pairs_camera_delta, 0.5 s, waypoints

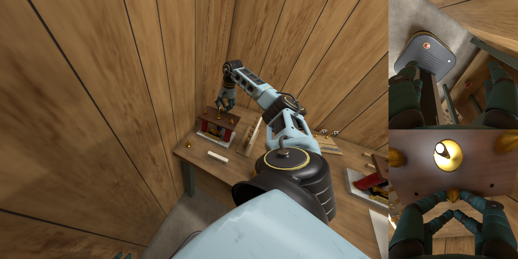R 174 -121 745, 0 71 70, -78 -44 44, 19, tips 19 -18 131, 19 18 131, -19 7 128, -19 -6 128. L -254 510 430, 21 42 89, 4 -91 42, 112, tips 19 66 131, 19 -66 131, -19 -66 131, -19 66 131. Base. Head -42 45. Camera 1375, 0 -71 -71

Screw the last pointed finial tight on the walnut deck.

R: position x=-17 y=-3 z=+2 rotation rx=+0.2 ry=-39.3 rz=-39.1 grip=+12 thumb thumb_x=+0 thumb_y=-6 thumb_z=+0 index index_x=+0 index_y=+6 index_z=+0 middle middle_x=+0 middle_y=+15 middle_z=+3 ring ring_x=+0 ring_y=-16 ring_z=+3 | L: position x=+0 y=+0 z=+0 rotation rx=+0.0 ry=-0.1 rz=+0.1 | base forward=+0 left=+0 turn_left=+0.0
